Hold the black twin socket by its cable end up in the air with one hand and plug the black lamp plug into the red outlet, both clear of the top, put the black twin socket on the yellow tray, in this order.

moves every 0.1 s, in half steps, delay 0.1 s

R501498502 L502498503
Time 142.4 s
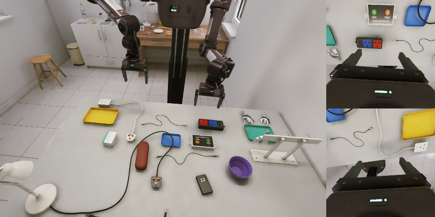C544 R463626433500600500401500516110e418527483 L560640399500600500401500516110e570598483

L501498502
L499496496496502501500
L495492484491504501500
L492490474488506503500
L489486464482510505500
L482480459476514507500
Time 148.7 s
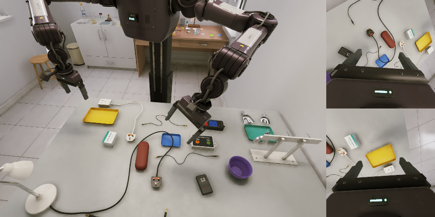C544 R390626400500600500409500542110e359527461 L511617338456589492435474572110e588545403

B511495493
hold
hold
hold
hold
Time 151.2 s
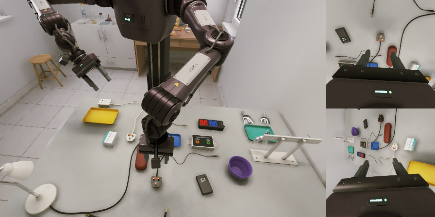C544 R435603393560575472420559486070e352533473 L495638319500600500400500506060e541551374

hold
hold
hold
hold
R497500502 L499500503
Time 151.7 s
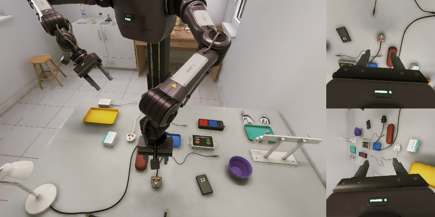C544 R436603393560575472420559486070e352534474 L495637319500600500400500506060e541551374

R498500504 L499500503
hold
hold
L502498503
hold
R499502503 L501502502
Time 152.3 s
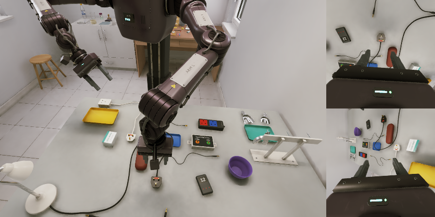C544 R435603394560575472420559486070e351534474 L495638319500600500400500506060e541551374

R499514503e501508494 L499514503e489516498
R499530503e501524494 L501528504e492532498
R501542502e501540494 L501540504e490542499
R501546502e503542493 L501544502e487542499
R501544502e501542494 L499544503e487540499
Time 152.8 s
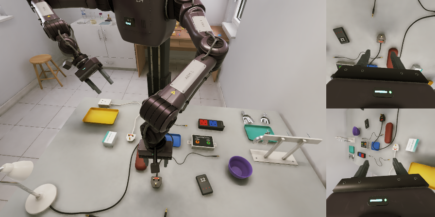C544 R435611393560575472420559486070e352541473 L495646319500600500400500506060e540559374

R499534503e502538496 L499534503e492536498
R501534504e501538497 L501534504e492538498
R501536504e502538496 L502534503e492538498
R499538503e501538494 L502538503e489540498
R499536503e501538494 L499534503e489538498
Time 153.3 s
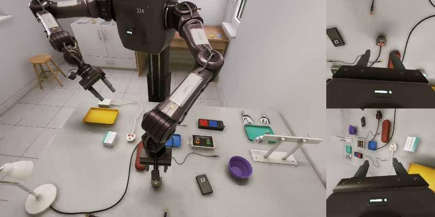C544 R435622394560575472420559486070e352551473 L495657319500600500400500506060e540570374

R501532502e502536496 L499532503e491536497
R501522502e501534497 L499522503e493532497
Le493518497
R499500503
hold
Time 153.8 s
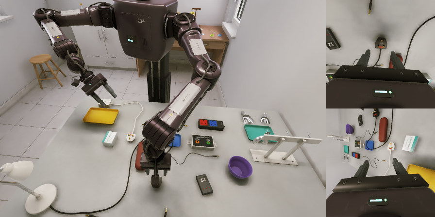C544 R435628393560575472420559486070e352558474 L495663318500600500400500506060e541576374

hold
hold
L499522503500500500490
L499544506
L499548506501502502500
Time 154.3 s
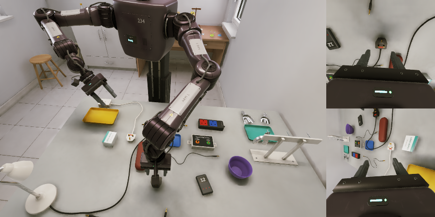C544 R435628393560575472420559486070e352558474 L495666319500600500400500506060e539578374

L498542504
L498538504
L498534504
L501528504
L502522503
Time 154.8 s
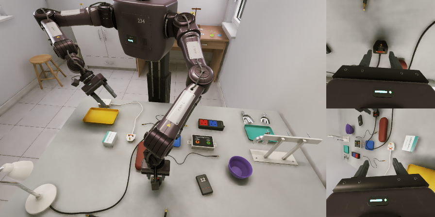C544 R435628393560575472420559486070e352558474 L494677319500600501400500507050e535582375

L501512504
hold
hold
L502498503500500500460
L501498502500500500460
L499498503500500500460
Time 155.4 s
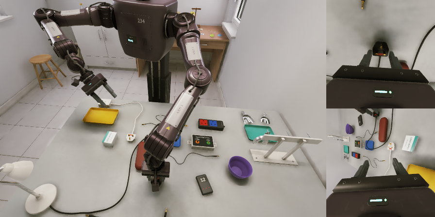C544 R435628393560575472420559486070e352558474 L495680319499600500400499507050e534583375

hold
L501498504500500500460
L502498503500500500470
hold
hold
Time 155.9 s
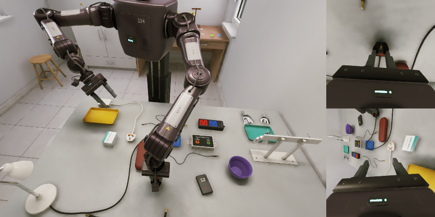C544 R435628393560575472420559486070e352558474 L495680319500600501400500507027e534583375

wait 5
L501498504
hold
hold
hold
L502460506
R501498504499498498500 L501422509499502503500
R502498503496498498500 L500408514503508508500
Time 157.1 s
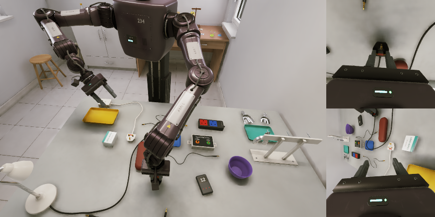C544 R435628393561574472421559485070e351558474 L494672319499600500400499507027e539580375

R502498503492498496500 L500414522505512511500e536460496
R501496502491496494500 L497420528507518517500e542454499
R501496502489494491500 L495422537508522523500e547456502
R503498501488494489500 L496424541509524525500e549454509
R503496501488492489500 L496424541509524528500e547456512
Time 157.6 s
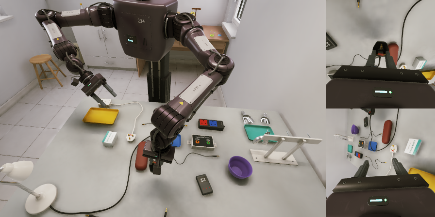C544 R436628393566568469425563478070e351560477 L494652326484599507404483522027e551571376

R501496502486492490500 L494426542507524529500e545456514
R503496501486494490500 L495426544505524530500e545458518
R504496502486494490500 L497424543505524530500e540464521
R501494502486494490500 L496422541504524531500e538470521
R501496502486496490500 L495426544501524531500
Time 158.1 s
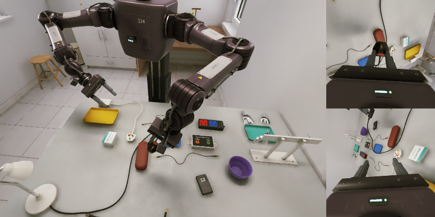C544 R437627393574557466433566465070e350562481 L493632337461590518419457541027e566559381

R501496502485496488500 L495424544501522531500
R501496502485496488500 L494424542499522532500
R501496502486496490500 L493428540498522533500
R502494503485494491500 L487440542498520533500
R501494502485496491500 L478456543498518533500
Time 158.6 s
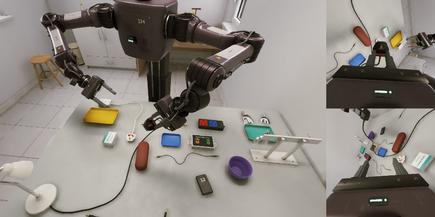C544 R437626393582543462442566452070e350566485 L491611349439574528448436557027e578557391

R501494502486496490500 L468478545496518534500
R501496502485496488500 L458496545494518535500
R500496500483496489500 L451510546494516535500
R501496502485498491500e502506496 L447518547494514535500
R501494502485498491500 L445520548493512536500
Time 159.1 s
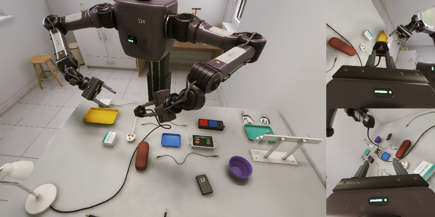C544 R438625392586530459450563440070e350569486 L479610361423553536481428566027e583560396

R499494503485498491500 L447520547491510534500
R501494504485498488500 L449520546491510534500
R501494502485498488500 L447518547491510537500
R501496502485498491500 L447520547490508535500
R501496502485498491500 L449520546490506535500
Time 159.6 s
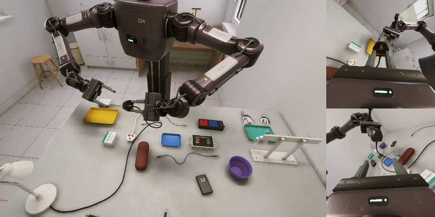C544 R438623392589516458457558431070e351572486 L465616374414529541512432573027e582566396

R501496502485498491500 L449520546490504535500
R501494502485498491500 L449520546488502537500
R499494503483500489500 L449520546488502537500
R499496503485500491500 L454518542491502534500
R502498503491500494500 L473510528494500520500
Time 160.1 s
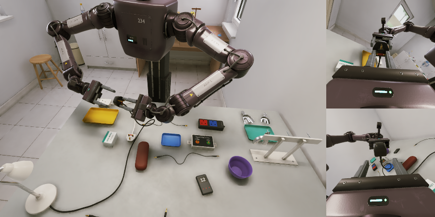C544 R438622392591502458463550422070e352577486 L451621386410502543536448578027e575577392

R501498502 L492502510
hold
hold
L501498502501500502500
hold
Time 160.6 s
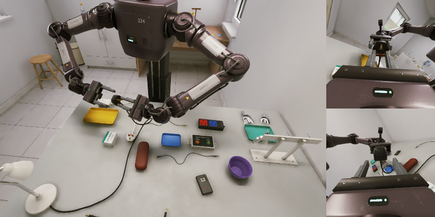C544 R438622392591500458463550421070e352577486 L450622387409500542536450579027e574579392

R501498502
R501496502 L499498503
hold
hold
hold
R518498495502500499493
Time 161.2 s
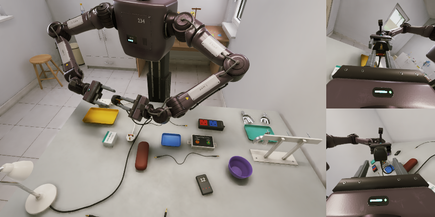C544 R438622392591500458463550421070e352577486 L450622387409500542537450578027e574579392

R534496487502498499500
R538496485
R533496485
R531498489
R526498492
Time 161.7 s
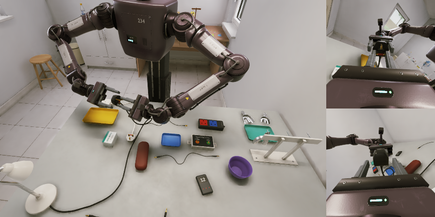C544 R446621388591500459464551421063e354580479 L450622386409500542537450578027e574579392

R517498496
hold
hold
R499500503500500500460
R499500503500500500460e499494491
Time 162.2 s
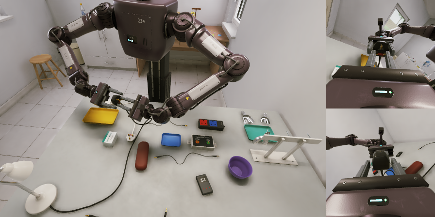C544 R449621387591500458464551422063e355581478 L450622387409500542537450578027e574579392

R499498503500500500460e499494491 Le496496493
Re501498497
R499498503500500500460
R501500504500500500490
R502500503500500500490
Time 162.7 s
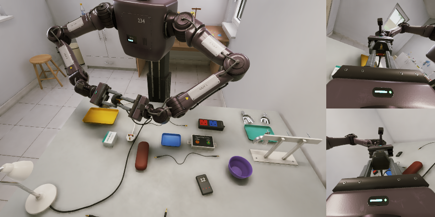C544 R449621387591500458464551422049e355580477 L450622387409500542537450578027e574578391

R502498503500498500490
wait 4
L499500503500500500518
hold
R501498504500500500500
hold
hold
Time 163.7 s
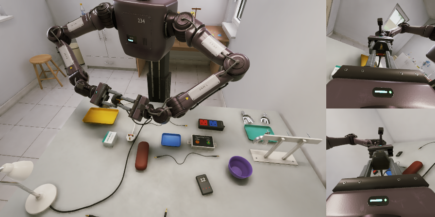C544 R449621387591500459464551422049e355580477 L450622387409500542537450578036e574578391

hold
L517498496499500498500
R500498500499500503500 L545500485
R501498502496500508500 L564502482496500498540
R504500502492500513500 L571506487494500494540
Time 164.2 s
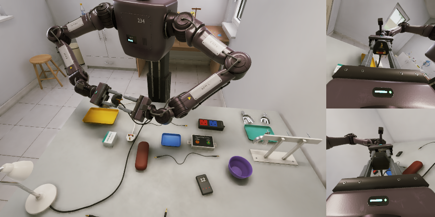C544 R449621387591501459464550421049e354579477 L456622384409501542536450579045e578574394

R505500504488498518500 L567510497493500490540
R502500503484498523500 L565514505491500487540
R502500503483498528500 L563516509487500484536
R502500503482496531500 L564518513487500484500
R504498502479494530500 L565520515489500483500
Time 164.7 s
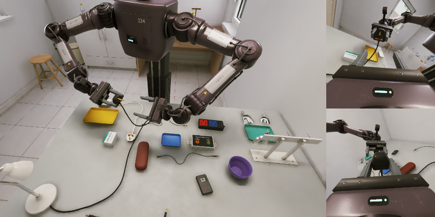C544 R450622387590515459457530415049e353574476 L475626384410515541530454583089e587565403

R505500504479494530500 L565520515488500482500
R505500504482492531500 L564518513488502482500
R502500503482492531500 L564518513488502482500
R502500503481490529500e501470480 L564518513486500483500
R503500505481488529500 L565518515487500484500
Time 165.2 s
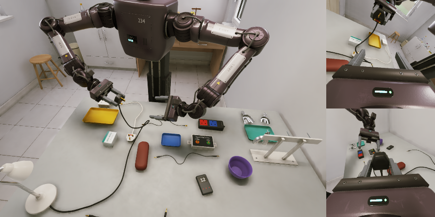C544 R451622387587531461458504410049e352568474 L491631386414532538523458588090e593558411

R503498505482488531500 L566518514489502483500
R502498503482488531500 L566518514488502482500
R502498503484486530500 L565520515488502482500
R503500505484484530500 L564520513488502482500
R501500504484484530500 L564518513489500483500
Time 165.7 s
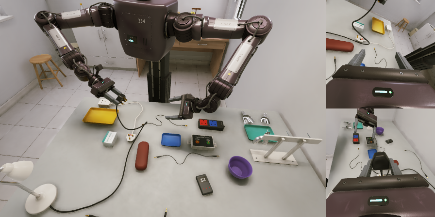C544 R453622388579551465474476407049e353558468 L511637390421552534517467593090e597550422

R501498504485482529500 L566518514489500483500e505482530
R501498504485482529500e515464471 L566516514488502482500
R502498503485480529500 L565518512488502482500
R502498503487480528500 L565518515488502482500
R501498504487480528500 L566516514490502481500
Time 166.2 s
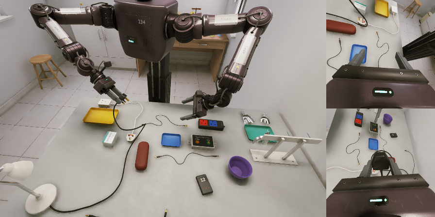C544 R453622388568567470500459409049e357549461 L530642392431567527513475596090e598543431

R502500506487478528500 L565516512490502481500
R502498506489478527500 L565518512489502483500
R501498504490476525500 L568518513489502483500
R501498504490476525500e528462467 L568516513488502482500
R501498504490476525500 L566516514490502481500e498480516
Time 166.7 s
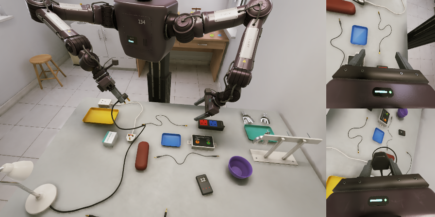C544 R454622389555580476531453417049e363539453 L549647395444580521511483598090e598536437

R501496504492474524500 L566518514490502481500
R499498506493474526500 L565516512488502482500
R501496504493474526500 L568514513490502481500
R501496504495472525500e542462473 L569516514490502481500
R501496504495472522500 L568516513491502482500
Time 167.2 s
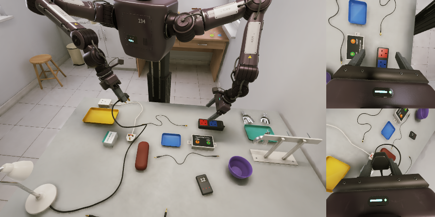C544 R454622389540590482561459432049e373530445 L568652398460591513511491599090e597531441

R499496506497472521500 L568514513491502482500
R499498506498472523500 L568514513490504481500
R499496506500472522500 L563518511490504481500
R500496507500476519500 L555522511492502484500
R499496503500482514500e537476487 L544532509492500488500
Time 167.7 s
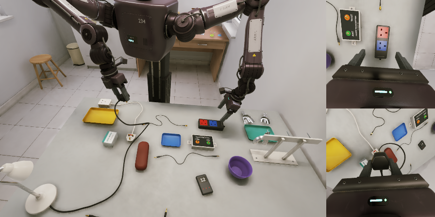C544 R454621390526596489582472450049e382523441 L585657400475597506513497599090e596529443

R499498503498488508500 L528544506495500492500
R499498503501494504500 L512538504
R498498504501498502500 L502516503
hold
hold
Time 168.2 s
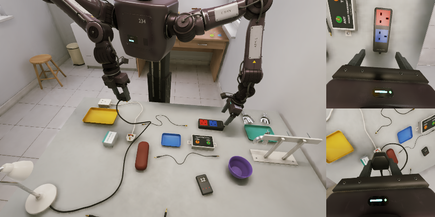C544 R454621390519598492589479459049e387520439 L592666401481598502513500599090e597532440

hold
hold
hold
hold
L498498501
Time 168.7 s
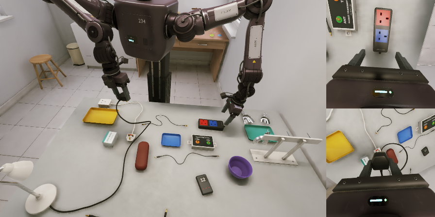C544 R454621390519598492589479459049e387520439 L592665401481598502513500599090e597532440

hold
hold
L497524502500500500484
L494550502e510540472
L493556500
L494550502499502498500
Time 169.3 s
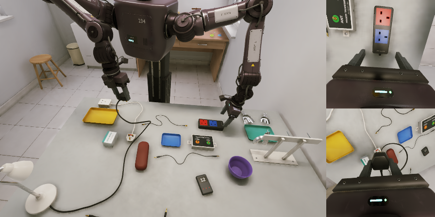C544 R454621390519598491589479459049e387520439 L591671401481598502513500599090e598536437

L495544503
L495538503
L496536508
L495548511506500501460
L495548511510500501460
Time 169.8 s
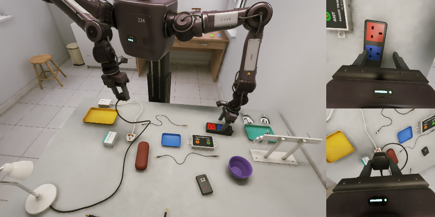C544 R453621391520598491588478459049e388520438 L590680399482598496514506599067e598542431

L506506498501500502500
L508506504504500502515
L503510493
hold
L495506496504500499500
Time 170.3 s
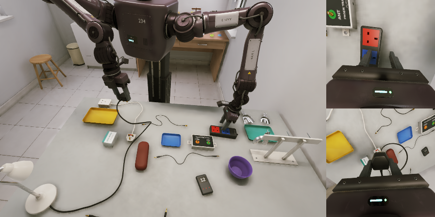C544 R455621390519598492589479459049e388520439 L592680398481598493513509599062e599542433

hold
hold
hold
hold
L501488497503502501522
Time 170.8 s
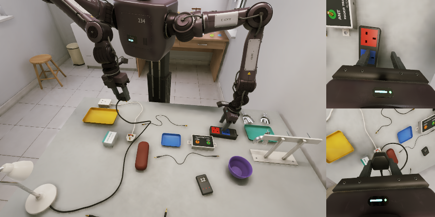C544 R454621390520598492588479459049e388520439 L591680397482598494513509599062e598542432

L504472492
L513468487506502501500
L521476481507502500500
L532488472507504500500
L539498465507506500500
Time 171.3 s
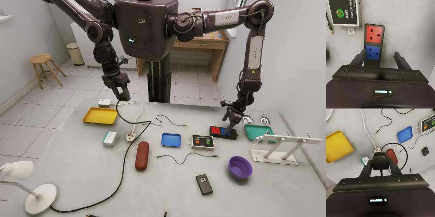C544 R454621390519598492589479459049e387520439 L595675393481598498515505599084e598541431

L543504460510506501500
L540506462510504501500
L522504476
hold
hold
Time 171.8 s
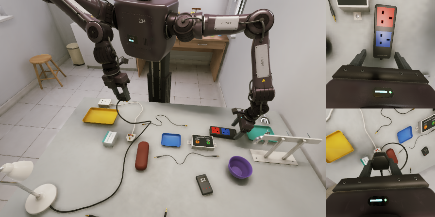C544 R455621390519598492589479459049e387520439 L604676383481598506519498598084e597546424

hold
hold
hold
L501500502
L501500502
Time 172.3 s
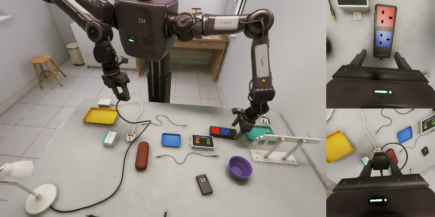C544 R454621390519598492589479459049e387520439 L604676384481598505518498598084e597546424

hold
hold
hold
hold
L502512506497500499490
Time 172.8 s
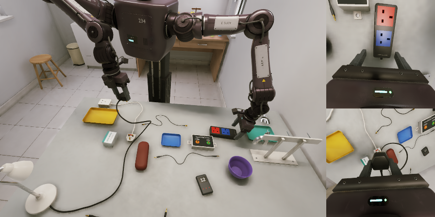C544 R454621390519598492589479459049e387520439 L604676384481598505518498598084e597546424

L502526511
L499530510497500499500
L500528507
L499526506
L495524503
